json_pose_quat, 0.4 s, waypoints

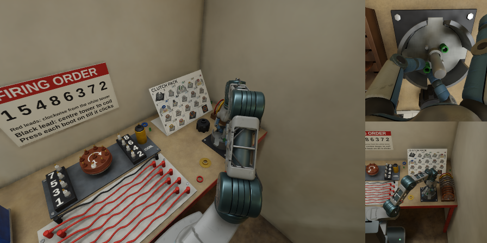R 353 -523 931, -2 2 -100, 72 69 0, 11, tips 0 -15 157, 116 0 145, 0 15 157, -116 0 145. Base. Camera 4 106 1567, 57 -51 -64, -66 -75 0
{"arm": {"position": [0.353, -0.523, 0.931], "rotation": [0.011, -0.391, -0.920, -0.006], "gripper": 0.011, "thumb": [0.000, -0.015, 0.157], "index": [0.116, 0.000, 0.145], "middle": [0.000, 0.015, 0.157], "ring": [-0.116, 0.000, 0.145]}, "base": [0.000, 0.000, 0.000]}

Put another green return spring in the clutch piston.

{"arm": {"position": [0.353, -0.523, 0.916], "rotation": [0.013, -0.391, -0.920, -0.006], "gripper": 0.008, "thumb": [0.000, -0.014, 0.156], "middle": [0.000, 0.013, 0.156]}}
